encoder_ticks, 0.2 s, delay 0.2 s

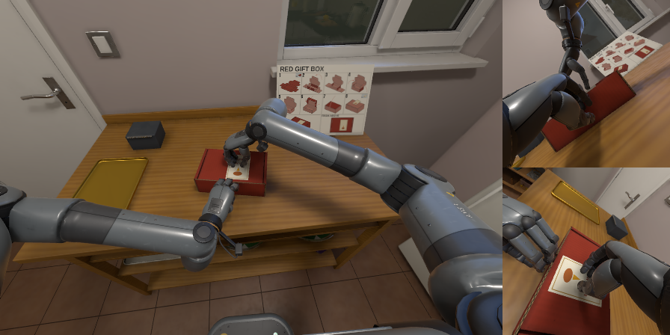R joints 56 40 -52 98 75 -64 -10, 585 8 939, 0 -2 -100, 33 94 -2, 16, tips 17 31 123, 25 63 125, 6 64 125, -14 63 121. L joints 61 56 -95 133 150 78 -73, 487 29 897, 69 -20 -70, -67 20 -72, 14, tips 17 -32 124, 25 -62 125, 6 -62 124, -14 -63 121. Torso joints 649. Base. Head -4 47. Camera 128 -5 1404, 68 -5 -73, -7 -100 0
2689,2499,1453,3166,2898,1317,1931,16,17,31,123,25,63,125,6,64,125,-14,63,121,2748,2686,971,3565,3760,2930,1212,14,17,-32,124,25,-62,125,6,-62,124,-14,-63,121,649,0,0,2048,2002,2583

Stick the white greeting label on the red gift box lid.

2655,2526,1447,3256,2866,1314,1989,17,17,31,123,25,63,125,6,66,126,-14,63,121,2749,2686,972,3559,3765,2924,1214,15,17,-32,124,25,-63,125,6,-64,125,-14,-63,122,649,0,0,2048,2001,2583
